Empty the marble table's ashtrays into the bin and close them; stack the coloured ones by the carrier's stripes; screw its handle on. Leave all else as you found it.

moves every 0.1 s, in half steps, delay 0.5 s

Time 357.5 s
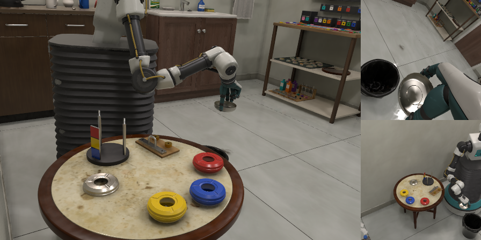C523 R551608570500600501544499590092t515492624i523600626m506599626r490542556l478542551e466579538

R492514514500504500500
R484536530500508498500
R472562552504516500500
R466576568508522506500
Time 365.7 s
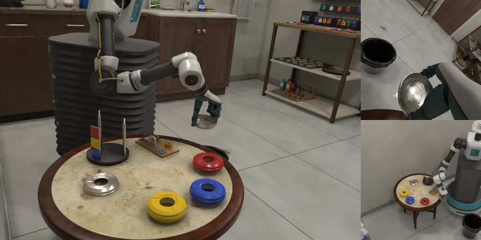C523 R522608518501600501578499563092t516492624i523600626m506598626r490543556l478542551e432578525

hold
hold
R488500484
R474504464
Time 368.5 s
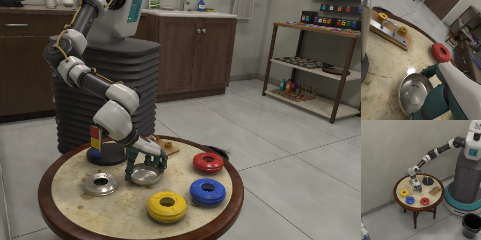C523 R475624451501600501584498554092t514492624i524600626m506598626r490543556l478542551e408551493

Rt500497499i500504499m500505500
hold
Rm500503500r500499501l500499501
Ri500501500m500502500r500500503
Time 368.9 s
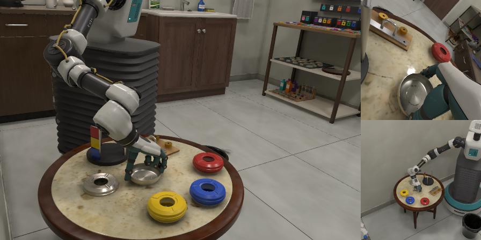C523 R475624451501600501584498554093t515491624i524600626m506598626r490543556l478542551e408551493

Rm500502499r500499504l501498505
Ri500501500m500502499r500499503l501499504
Rr500498506
Rl500500505
Rr500499505
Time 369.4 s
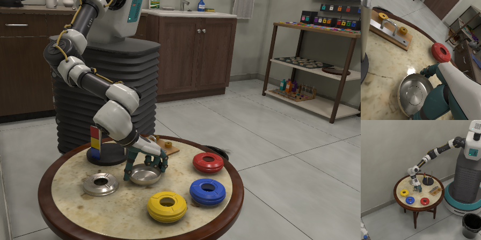C523 R475624451501600501584498554096t515488623i524604625m506604626r490543556l478541551e408551493

hold
hold
hold
hold
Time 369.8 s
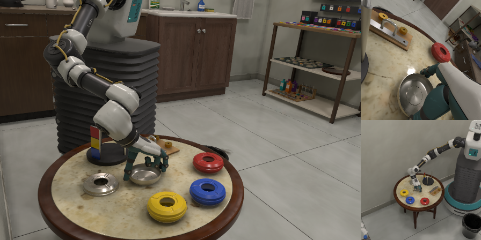C523 R475624451501600501584498554096t515487623i524605625m506606625r490541561l479540555e408551493

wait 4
R498494502
R498490502
R498482502
R500476502
R500474502
R498476504
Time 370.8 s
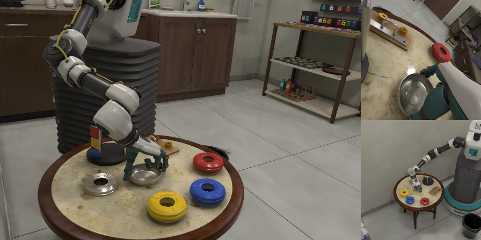C523 R475624451501600501584498554096t515487623i524605625m506606625r490540566l478540559e408551493

R498484504
hold
hold
hold
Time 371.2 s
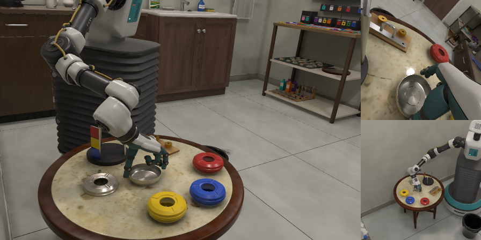C523 R475621451501600501584499554096t515487623i524605625m506606625r490540566l478540559e406550493

hold
Rm500498500
Ri497501499m499480499
Ri494501499m498456486
Ri492501499m499444462
Rm501458456
Rm501481467
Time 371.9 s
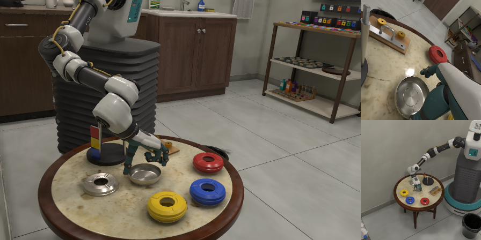C523 R475619451501600501584499554096t515487623i524605625m506606625r490540566l478540559e405548492

hold
Rt500501500m501498493
Rm501500495
Rt500503501i500499500
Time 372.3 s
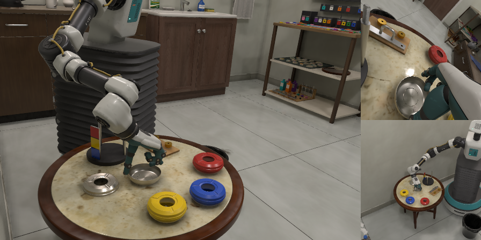C523 R475619451501600501584498554076t515487623i517603625m505553601r490540566l478540559e405548492

R498494500500502500500t500518502i500488501
R498492498498504498500i500488501
R498492498496506498500i500490500
R498494498496508498500t500510499i500491499
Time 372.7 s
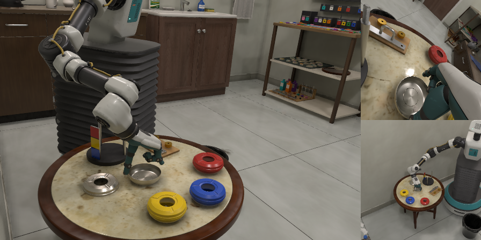C523 R475619451501600501584498554071t515488623i515604624m506543577r490540566l478540559e405548492

R498494498496508498500t500511500i500489500
R500492498496506498500t500513500i500488500
R498494498496506500500t500512500i500488500
R498494496496508500500t500509500i500488500
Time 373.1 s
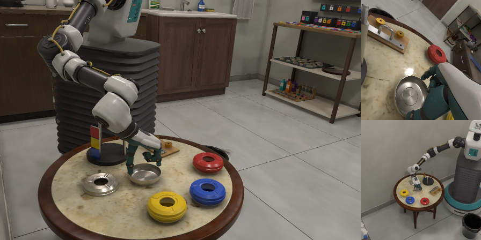C523 R475619450502600500585498552049t515504625i515592626m507544574r490540566l478540559e404547491

R498492496494508498500t500508500i500488500
R498492498494506498500t500509500i500488500
R498494498496506498500t500510500i500494500
R498494498496508498500t500504500i500494500
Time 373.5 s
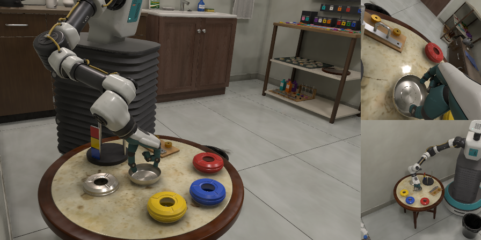C523 R475618449503600497588499548030t515516625i515580626m507544574r490540566l478540559e401545491

R498492498496508498500t500504500
R498492498496508498500t501504499i501493499
R498494498496508500500t501512496i502487496m500500497r500500498l501500498
R498494498496506500500t500501500i500501500m499500500r499500500l501499500
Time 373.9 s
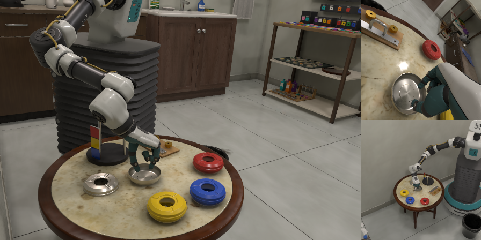C523 R475618448503600494590500543013t515527625i515565626m507544574r490540566l478540559e399543491

R500492498496506498500i499504501r500500501
R498492496496506498500m500500502r500500501l500500501
R498494498496508498500
R498494498496508498500
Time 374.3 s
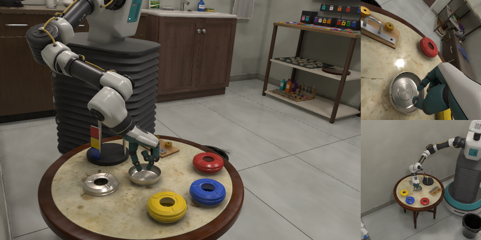C523 R475618447504600491593500538004t515533624i516559625m507544574r490540566l478540559e396541490

R500492498496508498500
R500492496496506500500
R498494498496506500500
R498494498496506498500
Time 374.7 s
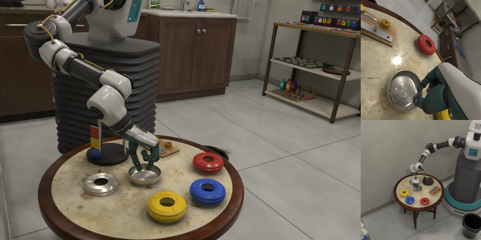C523 R475617446504599488594500534004t515533624i516560625m506544574r490540566l479539559e395539490

R498494500496504498500
hold
hold
hold
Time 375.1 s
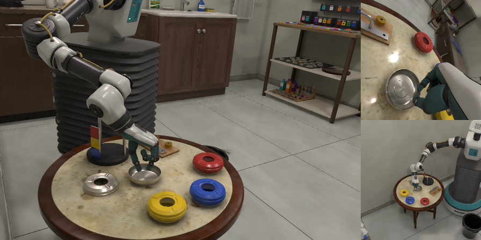C523 R475616445504599485596500529004t515533625i516560625m506544575r490540566l479539559e393537489

hold
hold
hold
hold
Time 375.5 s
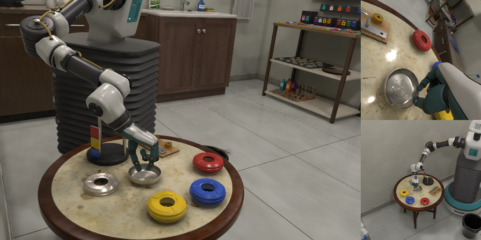C523 R475616444505599483596500526004t515533625i516560625m506544575r490540566l479539559e392535489

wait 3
R498496502
R496496502
hold
hold
R498496502500502500500t500502500i500499500
R498496502502510500500t500505499i500496499m500500499
R496498502504520498500t501511497i502490497m500500497r500500498l500500498
R496500502506524496500t500504499i501496499m500499500r499500500l501500500
R494502500506526496500t500508498i501493498m500500498r500500498l500500498
R496500500506526498500t501511496i502490496m500500497r500500497l500500497
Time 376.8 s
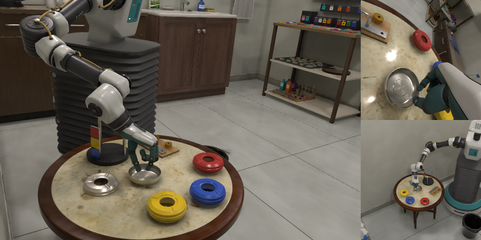C523 R475616444505598483596500526004t515533625i516560625m506544575r490540566l479539559e392535489

R496500500506526498500t500499501i500502501m500500501r500500501l500500501
R496500500506526496500t500494502i499505502m500500502l500500502
R494502500506526496500m500500503r500500502l500500502
R494502502506526498500r500500501l500500501
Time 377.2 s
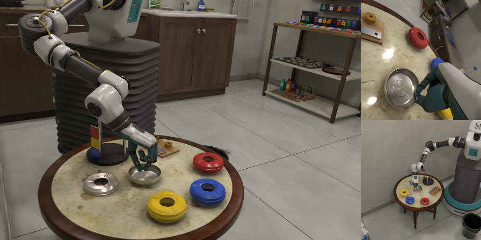C523 R474617444504599485599498517000t516540623i517554624m507544573r490540565l479539559e391534489

R494502502506526498500
R494502500506526496500
R496500500506526496500
R496500500504522498500
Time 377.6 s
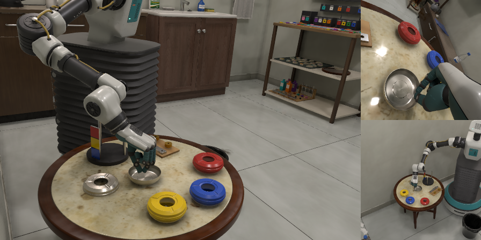C523 R473618444504599490600496496000t515540624i517555625m507543573r490540565l479539559e389534490

R496500502504520498500
R496498502
hold
hold
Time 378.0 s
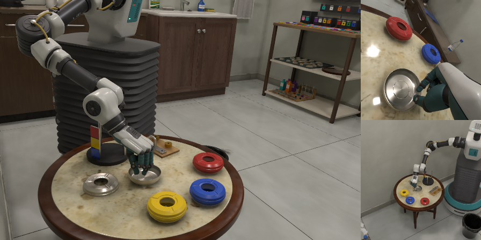C523 R473619444504600494597494477000t515536625i516557626m507544574r490540566l478539559e387536492

R498506502
R498518502
R498522502
R500516502
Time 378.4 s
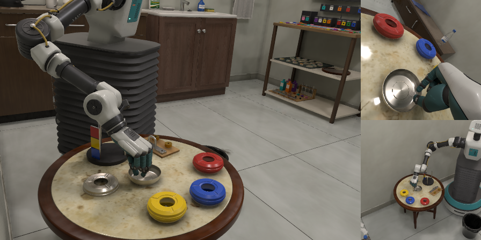C523 R472620443505600496593494464000t515536625i516557626m507544574r490540566l478539560e386538493

R498510502
R498504504
R498500504
hold
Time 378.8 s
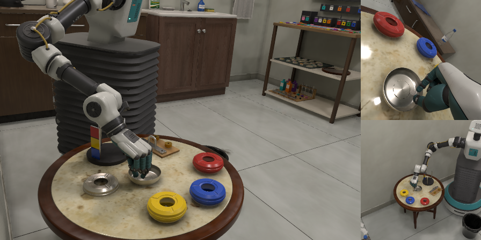C523 R472622443505600496593494465000t515536625i516557626m507544574r490540566l478539560e386541495

hold
Rt500506500i501495500
hold
Rt500506500i501494500
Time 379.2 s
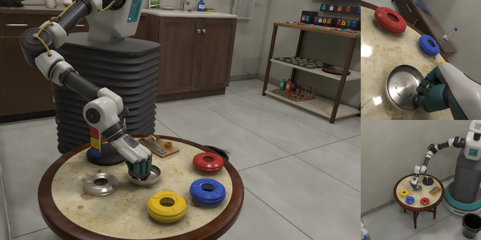C523 R472626443505600496593494465000t515536625i516557626m507544574r490540566l478539560e387546497

Rt500504499i500496499
Rt500508497i501491497m500500498r500500498l501500498
Rt501512496i502488496m500500497r500500497
R500496502m500500497l501501497
Rm500500497r500500497
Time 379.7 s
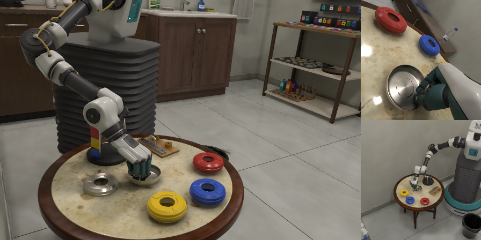C523 R472626443505600496593494465000t515540625i517554626m507544574r490540566l478539560e387546497

Rt501511496i501489496m500500497r500500497l501500498
Rm500500497l500500498
Rt501514495i502485494m500500497r500500497l500500498
Rt502515494m500500497l500500498
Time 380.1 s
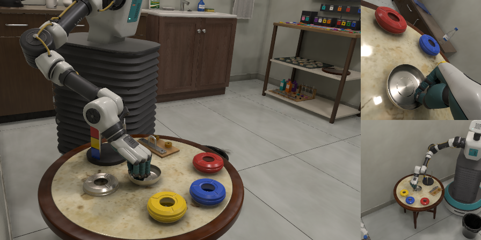C523 R472626443505600496593494465000t515542624i517552626m507544572r490540564l479539558e387546497

Ri503485494m500500497r500501497l500501498
R500492502m500500497l500501498
R500490502m500500497r500501498l500501498
R502488502m500501498r500501498l500501498
R502490504
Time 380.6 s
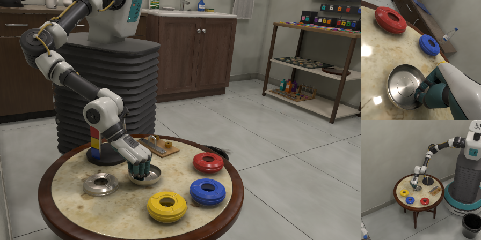C523 R472626443505600496593494465000t515542624i517552626m507544568r490540561l479540555e388546497

R502490504m500501499r500501499
Rr499502499
hold
hold
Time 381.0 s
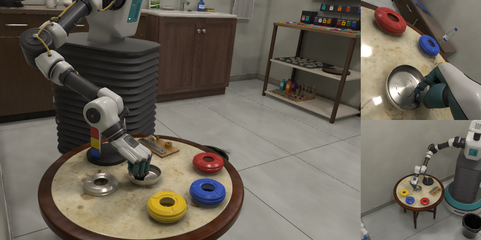C523 R472625443505600496593494465000t515543624i520551626m507544565r490541558l478541553e387545497

hold
R498494502t500508497i498491497m500501499r500501499l500501499
Rt500503499i497497499m500500501r501500500l501500500
Rm500499503r500499502l501499502
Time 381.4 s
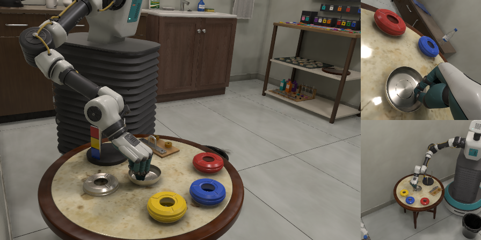C523 R472624443505600496593494465000t515543624i521551626m507545563r490542556l478542551e387545496

Rt500503498m500498504r500498504l501498503
Ri500496499m500499504r500499504l500499503
Rm500500503r500499503l500499503
Rm500500502
R500494502
R502490502
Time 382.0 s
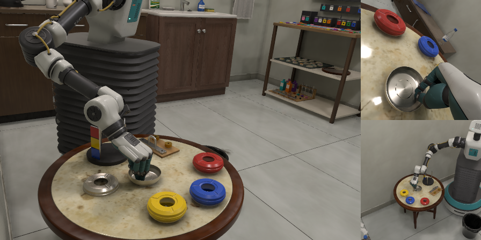C523 R472624443505600496593494465000t515542624i518552626m507545563r490543556l478542551e387544496

R502488504
R502488504
Ri501497499
R500492502
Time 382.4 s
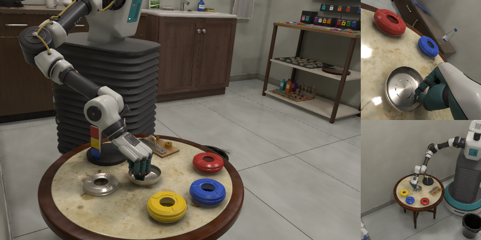C523 R472624443505600496593494465000t515541624i517552626m507544568r490541560l478540555e387544496

hold
Rt500504498
Ri500499499m500500501
hold
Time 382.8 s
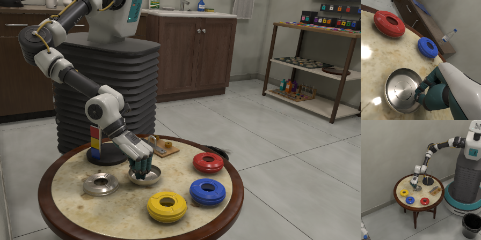C523 R473623443505600496593494465000t515541624i517552626m507544568r490541560l478540555e387544496

hold
R498490502t500499500i500505501m500500501r500500501
R500480502500498500500t499482502i498523504m500500503r500500502l501500502
R504476504500492500500t500465501i498539503m500500505r500501503l500500503
R508482506500486500500t500463500i498538501m500500505r500501503
R508490506500484502500t501475498i499527497r500500502
R510494504500484502500i499515497l500500501
